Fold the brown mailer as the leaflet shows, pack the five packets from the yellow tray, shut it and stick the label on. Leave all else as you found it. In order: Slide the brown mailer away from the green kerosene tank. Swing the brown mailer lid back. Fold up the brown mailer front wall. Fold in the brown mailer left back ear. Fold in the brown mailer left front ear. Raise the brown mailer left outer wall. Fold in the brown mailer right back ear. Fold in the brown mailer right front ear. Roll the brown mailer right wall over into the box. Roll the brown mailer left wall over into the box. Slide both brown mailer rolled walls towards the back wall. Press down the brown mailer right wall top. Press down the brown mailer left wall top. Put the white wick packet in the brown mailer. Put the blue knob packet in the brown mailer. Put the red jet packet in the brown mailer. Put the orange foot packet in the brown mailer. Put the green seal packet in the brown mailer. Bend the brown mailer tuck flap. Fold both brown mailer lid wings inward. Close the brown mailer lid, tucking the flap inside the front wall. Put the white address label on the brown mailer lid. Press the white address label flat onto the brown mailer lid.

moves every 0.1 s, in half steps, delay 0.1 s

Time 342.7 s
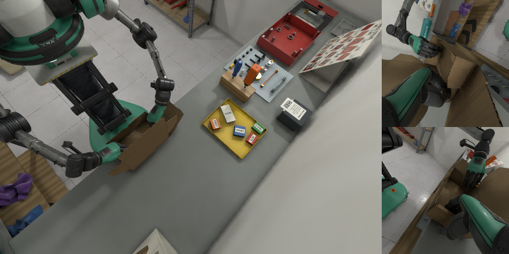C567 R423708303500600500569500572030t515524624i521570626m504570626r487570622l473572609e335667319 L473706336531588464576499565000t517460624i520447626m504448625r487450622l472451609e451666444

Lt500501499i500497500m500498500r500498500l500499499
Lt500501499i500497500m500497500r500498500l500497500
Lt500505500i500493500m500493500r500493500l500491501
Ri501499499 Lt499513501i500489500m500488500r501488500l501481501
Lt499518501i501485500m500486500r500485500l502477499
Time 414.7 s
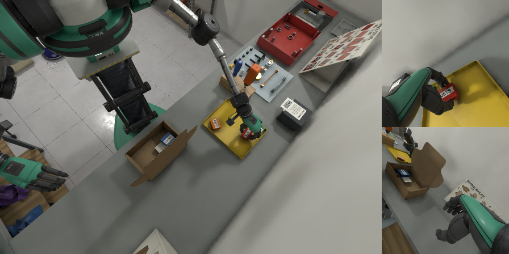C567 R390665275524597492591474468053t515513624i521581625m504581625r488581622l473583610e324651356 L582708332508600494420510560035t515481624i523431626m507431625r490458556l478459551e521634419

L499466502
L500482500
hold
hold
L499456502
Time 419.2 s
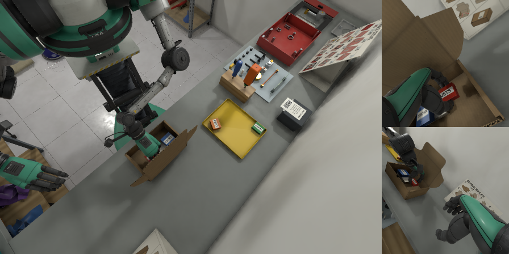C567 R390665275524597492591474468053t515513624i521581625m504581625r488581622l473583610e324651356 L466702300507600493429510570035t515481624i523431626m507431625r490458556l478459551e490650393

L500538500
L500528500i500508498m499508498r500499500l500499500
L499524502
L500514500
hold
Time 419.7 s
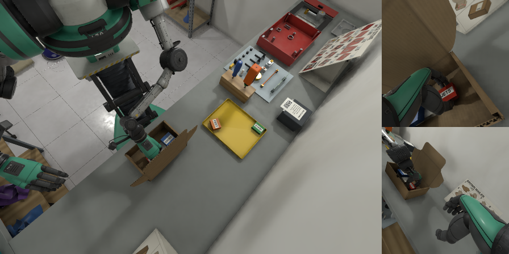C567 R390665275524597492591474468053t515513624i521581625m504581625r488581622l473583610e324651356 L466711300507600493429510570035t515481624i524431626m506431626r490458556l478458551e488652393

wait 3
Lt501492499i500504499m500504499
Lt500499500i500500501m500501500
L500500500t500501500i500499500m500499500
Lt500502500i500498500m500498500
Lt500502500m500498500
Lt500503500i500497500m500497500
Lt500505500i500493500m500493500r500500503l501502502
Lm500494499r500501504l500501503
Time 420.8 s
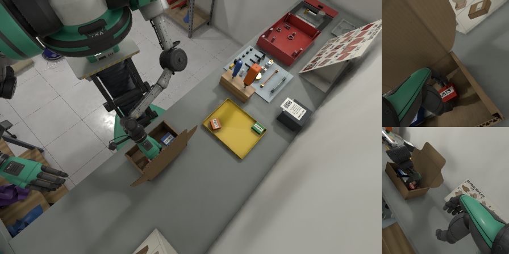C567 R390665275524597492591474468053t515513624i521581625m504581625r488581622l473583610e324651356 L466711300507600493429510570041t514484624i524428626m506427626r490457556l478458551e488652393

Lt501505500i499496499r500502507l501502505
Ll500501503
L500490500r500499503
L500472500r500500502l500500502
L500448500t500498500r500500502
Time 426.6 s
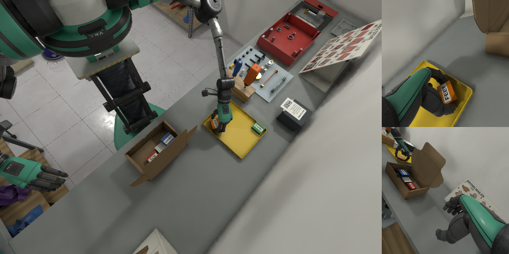C567 R390665275524597491591474468053t515513624i521581625m504581625r488581622l473583610e324651356 L543711345484598494471501596055t515490624i524420625m506420625r490460566l478461560e524627444

Lt500498500m499500500
Lt500492500i500503500m500502500r500500499l501500499
Lt500487499i500506500m500505499r500500497l501500497
Lt500485499i499507500m500507499
Lm500508499r500500497l501500497
Lt501486498i499508499m499509498r500500497l501499497
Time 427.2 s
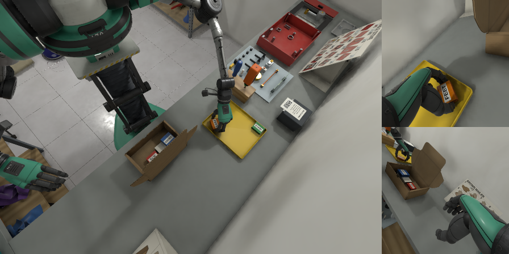C567 R390665275524597491591474468053t515513624i521581625m504581625r488581622l473583610e324651356 L543711346484598494471501596051t515487624i524421625m507421625r490460564l479461557e524627444

hold
Lm499509499r500500497l500500498
Lr500500497l500500498
hold
L500502503t501485498m500508499r500499497l500499498
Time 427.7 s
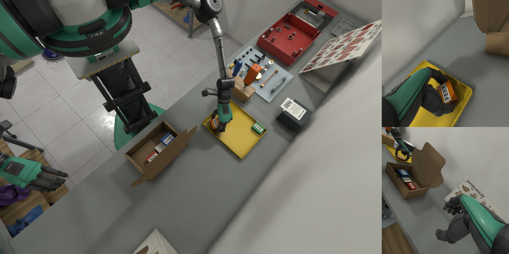C567 R390665275524597491591474468053t515513624i521581625m504581625r488581622l473583610e324651356 L543711345483598494471501596050t515487624i523422625m506422625r490460559l479461553e524627444

L500492503
L500480503
L502460501
L499452502r500499499l500499499
L499466502
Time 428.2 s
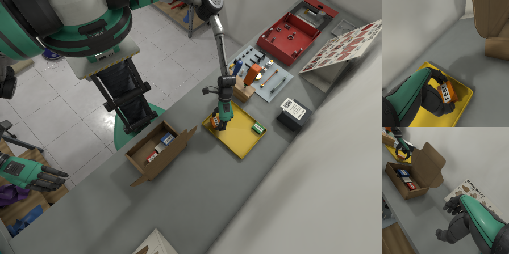C567 R390665275524597492591474468053t515513624i521581625m504581625r488581622l473583610e324651356 L543705346483598495471500596050t515487624i523422625m506422625r490459557l479460552e525625446

hold
Lr499499499l500499500
L503500500
hold
L500492500
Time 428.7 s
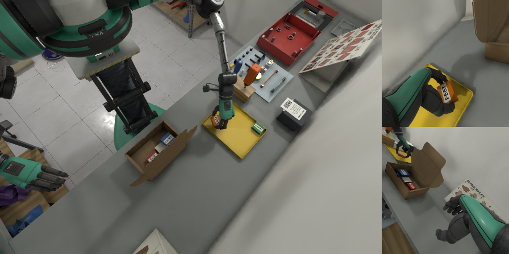C567 R390665275524597492591474468053t515513624i521581625m504581625r488581622l473583610e324651356 L543703346483598495471500596050t515487624i523422625m506422625r490458556l478458551e525623447

L497454500
L493418502500504500500e511456521
L471414510500518500500
L445432521500532500500
L425454527502542501500
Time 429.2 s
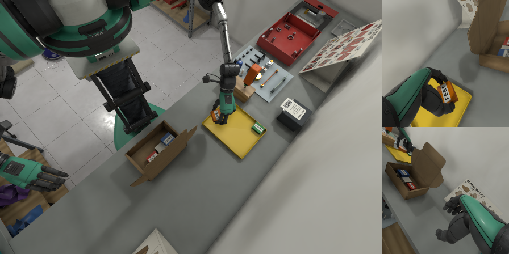C567 R390665275524597492591474468053t515513624i521581625m504581625r488581622l473583610e324651356 L539688347483599496479500598050t515487624i523422625m506422625r490458556l478458551e527616451

L416470528502548501500
L410482518500550500500
L403486503499548502500
L400490482500542503500
L403494461502536501500
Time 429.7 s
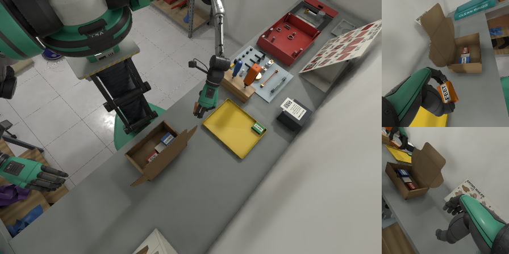C567 R390665275524597491591474468053t515513624i521581625m504581625r488581622l473583610e324651356 L516681351484599503520500598050t515487624i523422625m506422625r490458556l478458551e527613454

L407498447500530500500
L413498439500526500500
L416500436500524500500
L417500434500522500500e493536413
L417500434500522500500
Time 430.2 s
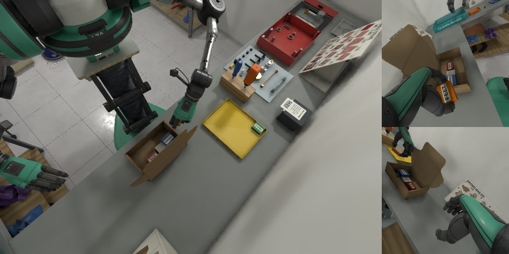C567 R390665275524597491591474468053t515513624i521581625m504581625r488581622l473583610e324651356 L492681337485598509545499590050t515487624i523422625m506422625r490458556l478458551e527625437

L418500433500522500500
L417500434497520500500
L417500434497520500500
L417500434500522500500
L418504435500522500500
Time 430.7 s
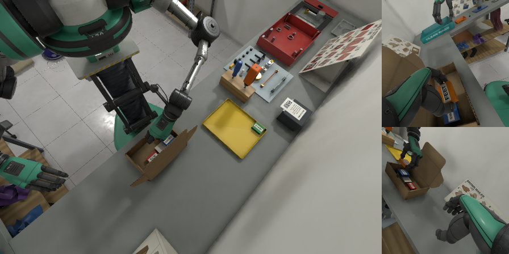C567 R390665275524597491591474468053t515513624i521581625m504581625r488581622l473583610e324651356 L470682319486598511561499579050t515487624i523422625m506422625r490458556l478458551e521632413

L433528447498516499500
L453550463497512500500
L476540481e477510477
hold
L502500501
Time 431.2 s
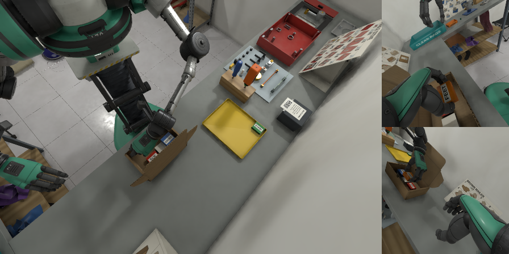C567 R390665275524597492591474468053t515513624i521581625m504581625r488581622l473583610e324651356 L457689308488598513570499571050t515487624i523422625m506422625r490458556l478458551e510636396

hold
hold
hold
L498516499
L496532499
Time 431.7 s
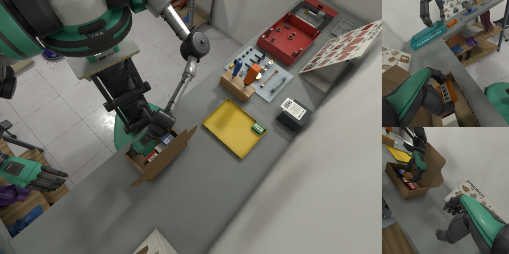C567 R390665275524597492591474468053t515513624i521581625m504581625r488581622l473583610e324651356 L457690308488598512570500571050t515487624i523422625m506422625r490458556l478458551e510636396

L496546499
L498550499
L500552500
L500552500
L500546500
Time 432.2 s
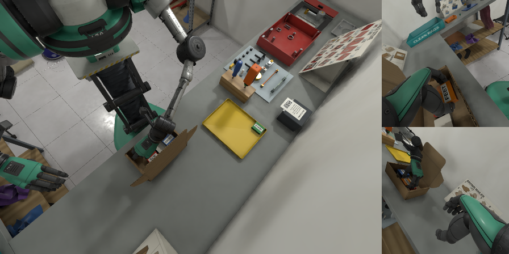C567 R390665275524597492591474468053t515513624i521581625m504581625r488581622l473583610e324651356 L456703308487598513570500571050t515487624i523422625m506422625r490458556l478458551e506640396

L500540500
L500530500
L500524500
hold
L500504500
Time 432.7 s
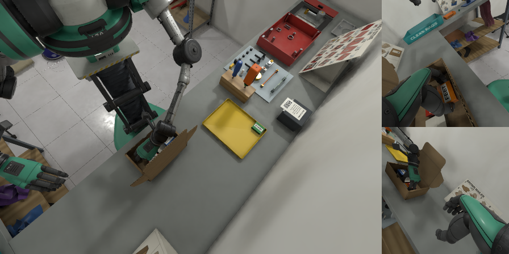C567 R390665275524597492591474468053t515513624i521581625m504581625r488581622l473583610e324651356 L456711308488598513570500571050t515487624i523422625m506422625r490458556l478458551e503643395

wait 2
Lt500492500i500504500m500504500
Lt501500500i500501500m500501500
Lt500501500i500499500m500499500
Lt500501500i500498500m500498500
Lt500501500i500497500m500497500
Lt500502500i500497500m500496500
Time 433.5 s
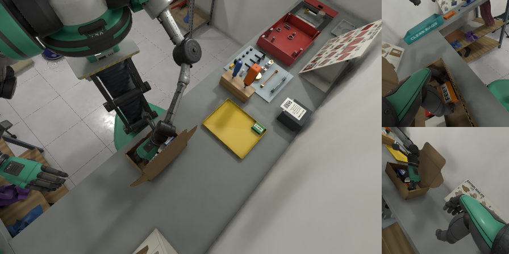C567 R390665275524597491591474468053t515513624i521581625m504581625r488581622l473583610e324651356 L456712309488598512570500571055t515490624i523420625m506421625r490458556l478458551e503643395

Lt500503500i500496500m500494501
Lm500494501
Lt500501500m500494501
Lm500494501
L500490500
L500472500
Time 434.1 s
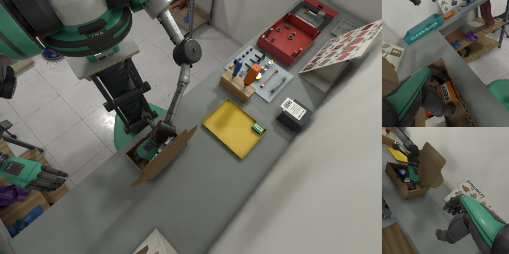C567 R390665275524597491591474468053t515513624i521581625m504581625r488581622l473583610e324651356 L457712308488598512570500571061t515492624i524416625m507417625r490458556l478458551e503643395

L500446500i500499500m500499500r500501502l500501501
L499424502t500499500m500502500r501503503l501502505e530472501
L502406501500498500500r500502506l500501503
L506396505r500501504l501502505
L521406519501492498500r500500503l501501504
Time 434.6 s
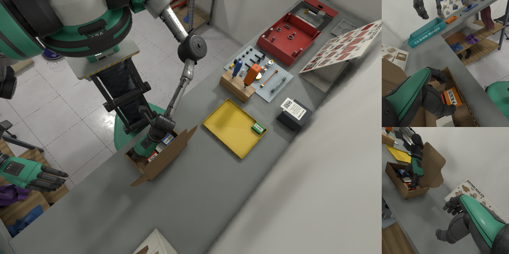C567 R390665275524597492591474468053t515513624i521581625m504581625r488581622l473583610e324651356 L456696308488599512570500572062t515492624i524416625m507414626r490460559l478460554e508638396

L547432540502480497500r500500502
L571464559502470497500r500500502l500500502
L583486569502466497500r500500502l500500502
L587498571502464497500r500500502
L587500571505464497500r500500502e536470600
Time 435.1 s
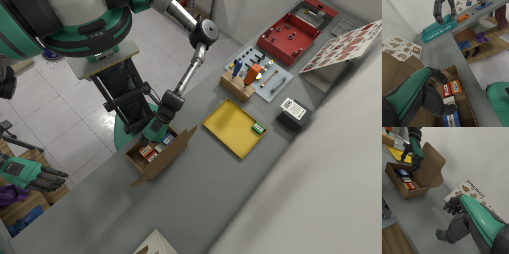C567 R390665275525597492591474468053t515513624i521581625m504581625r488581622l473583610e324651356 L470681319488599510554498584062t515492624i524415625m507415626r490460564l478461559e520632412

L588502569505464497500e528464596
L586500568504464495500e521462596
L585502570502464497500e512460594
L588502569502464497500e508454590
L590502566504464495500
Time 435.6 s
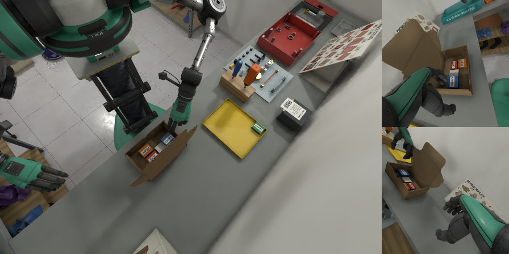C567 R390665275525597492591474468053t515513624i521581625m504581625r488581622l473583610e324651356 L493681338488599508523495597062t515492624i524415625m507415626r490460566l479461560e527623438

L592504560504464495500
L597504549502464494500
L602510535504466495500
L608514519502466497500
L609516504502468497500
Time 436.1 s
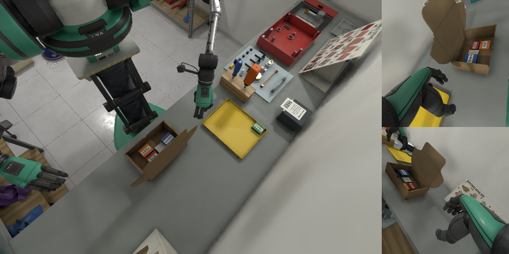C567 R390665275525597491591474468053t515513624i521581625m504581625r488581622l473583610e324651356 L522682353490599507487492599062t515492624i524415625m507415626r490460566l479461560e527611455

L609518494502470494500
L608518489502472494500
L608520486501472496500
L608520483501474496500
L608520483501474496500
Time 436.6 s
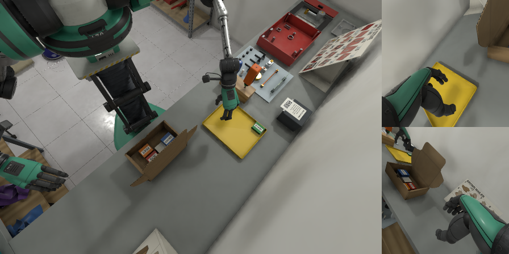C567 R390665275524597491591474468053t515513624i521581625m504581625r488581622l473583610e324651356 L548687352491599506463491593062t515492624i524415625m507415626r490460566l479461560e527614451

L609518484501472496500e506520451
L609518484502472494500
L610518483502472494500
L609520482502472494500
L609518482501472493500
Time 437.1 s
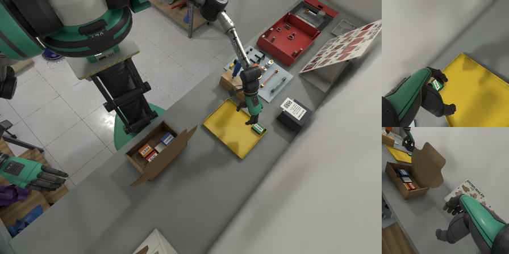C567 R390665275524597491591474468053t515513624i521581625m504581625r488581622l473583610e324651356 L577692348492600506441491580062t515492624i524415625m507415626r490460566l479461560e528621437

L585514486499478494500
L542506492
hold
hold
L497500500501500498500
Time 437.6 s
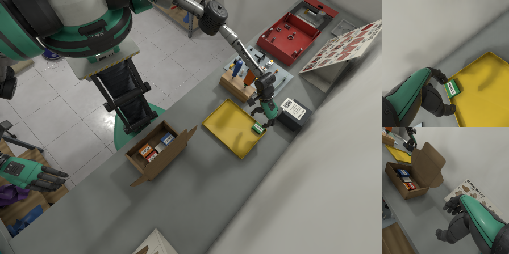C567 R390665275524597492591474468053t515513624i521581625m504581625r488581622l473583610e324651356 L594695346494600505429492570062t515492624i524415625m507415626r490460566l479461560e527624423

hold
L500500497
L501510498t500505500i500494500m500495500
L500526500
L500538500
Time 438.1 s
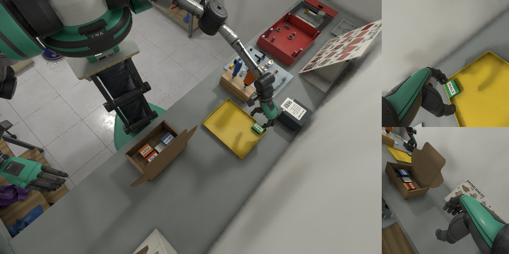C567 R390665275524597492591474468053t515513624i521581625m504581625r488581622l473583610e324651356 L594696346494600505429492570063t515492624i524414625m507414626r490460566l479461560e527624423

L500542500500498500500
L501536498
L501526498
L500518500
L498518499
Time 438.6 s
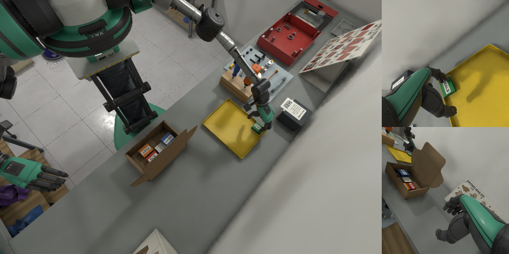C567 R390665275524597492591474468053t515513624i521581625m504581625r488581622l473583610e324651356 L594705346494600505429492570072t515496624i524410625m507410626r490460566l479461560e525627417

L500514500
hold
Lm500498500
Lm500497500
hold
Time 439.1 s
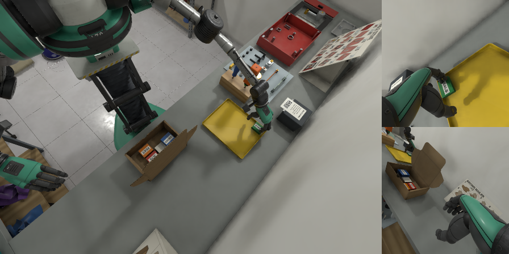C567 R390665275525597491591474468053t515513624i521581625m504581625r488581622l473583610e324651356 L594707345495600504429494570071t515496624i524410625m506412625r490460566l479461560e524628416

L493508505m500496501
L487508510
L480508512
L477508513
L476506514m500502501
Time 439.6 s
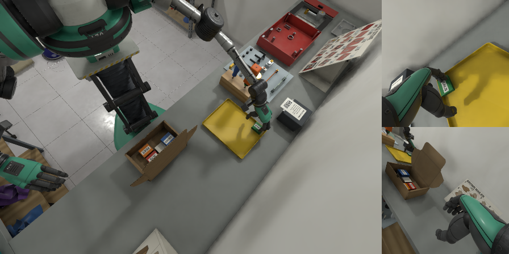C567 R390665275525597492591474468053t515513624i521581625m504581625r488581622l473583610e324651356 L592707346496600504429494570074t515497624i523409625m506406625r490460566l479461560e525628420

L478506515m500503501
L485504509502500501500m500504501
L501498498500500500500m501505501
L514496488497500498500m501505501
L523498480494500495500
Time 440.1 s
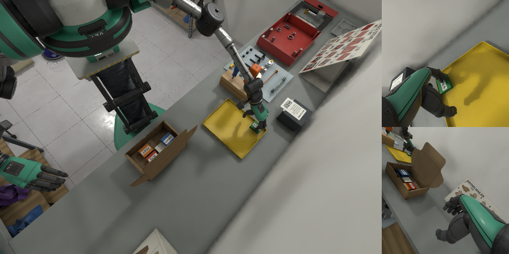C567 R390665275525597491591474468053t515513624i521581625m504581625r488581622l473583610e324651356 L589706348497600504429495570073t515497624i523409625m506408626r490460566l479461560e525628426

L521502481494500495500m500500499
hold
hold
L502498501
hold
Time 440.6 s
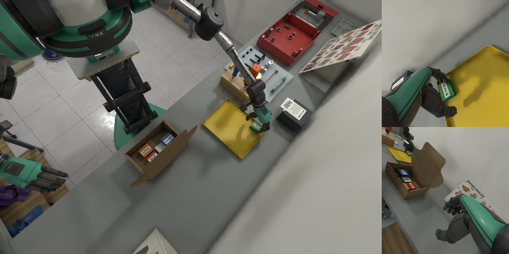C567 R390665275524597492591474468053t515513624i521581625m504581625r488581622l473583610e324651356 L593706345499600500429499570072t515497624i523409625m507410625r490460566l479461560e524629421

hold
L502500497498500499500
L508502496497500498500
L511504496497500495500
L511504496497500495500
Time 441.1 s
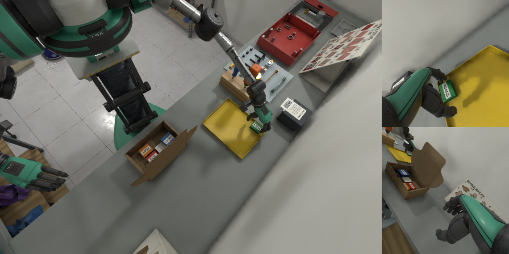C567 R390665275524597492591474468053t515513624i521581625m504581625r488581622l473583610e324651356 L594707344500600499429501570072t515497624i523409625m507410625r490460566l479461560e524629421

L507506498
L501510498
L500512500
L500514500
L500514500
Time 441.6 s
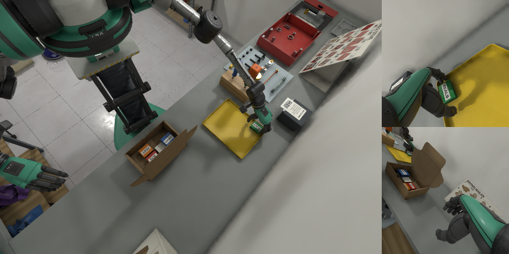C567 R390665275524597491591474468053t515513624i521581625m504581625r488581622l473583610e324651356 L595709344502600498429503570072t515497624i523409625m507410625r490460566l479461560e523630418

L500512500
L500506500
L500502500
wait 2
Lt500495500i500505500m500505500
hold
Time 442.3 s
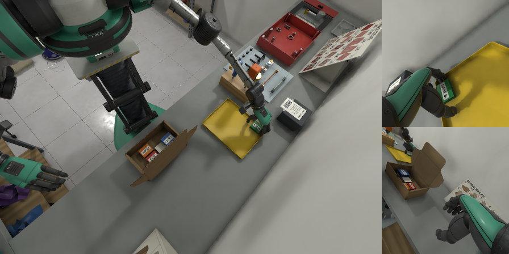C567 R390665275524597491591474468053t515513624i521581625m504581625r488581622l473583610e324651356 L595711344502600498429503570072t515497624i523409625m507410625r490460566l479461560e522631416

Li500505500m500505500
Lt500494500i500505500m500505500
Lt500494500i500505500m500505500
Li500505500m500505500
Lt500494500i500505500m500505500
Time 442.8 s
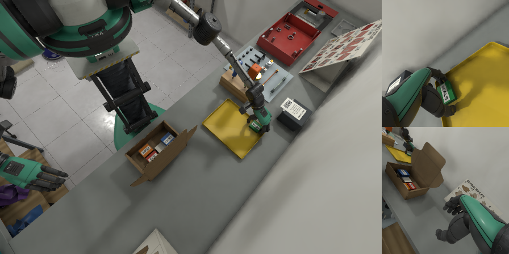C567 R390665275525597491591474468053t515513624i521581625m504581625r488581622l473583610e324651356 L595711344502600498429503570061t515493624i523417625m507418625r490460566l479461560e522631416

Lt500494500i500505500m500505500
Li500505500m500505500
Lt500499500i500505500m499500500
Lt500495500i500501500m500501500
Lt500489499i500503499m500503499r500499498l500500498
Lt501483499i500505499m500506499r500500497l501500497
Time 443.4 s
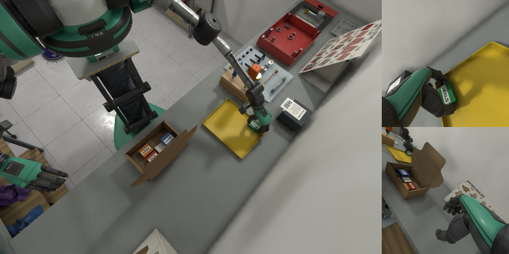C567 R390665275524597491591474468053t515513624i521581625m504581625r488581622l473583610e324651356 L595711344502600498429503570053t515491624i524423626m506423625r490460566l479461560e522631416

Li499506499m500507498
Lt501483498i499508499m500508498r500500497l501499497
Lr500500497
Lt501484498l500500498
Lr500500497l500500498
hold
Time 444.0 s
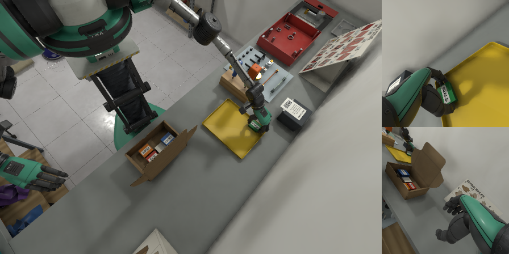C567 R390665275525597491591474468053t515513624i521581625m504581625r488581622l473583610e324651356 L595711344502600498429503570050t515489624i524424625m507424625r490460560l479460555e522631416

Lr500499497l500499498
L500496500
L500486500e507488511
L502470501r500499499l500499498e512482520
L502454501
L499460502
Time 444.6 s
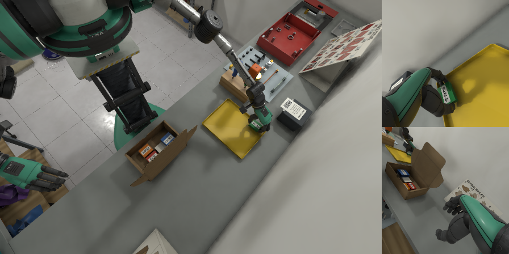C567 R390665275524597491591474468053t515513624i521581625m504581625r488581622l473583610e324651356 L596708343503600498429503570050t515488624i524424625m507424625r490459557l478459552e524629419

L499476502r499499499
hold
hold
hold
L498456499
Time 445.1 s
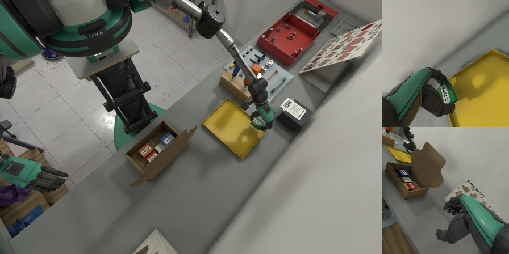C567 R390665275524597492591474468053t515513624i521581625m504581625r488581622l473583610e324651356 L595703344503600498429503570050t515488624i524424625m507424625r490458556l478458551e525627422

L492416501
L463412509
L430436514
L408462516
L398482516
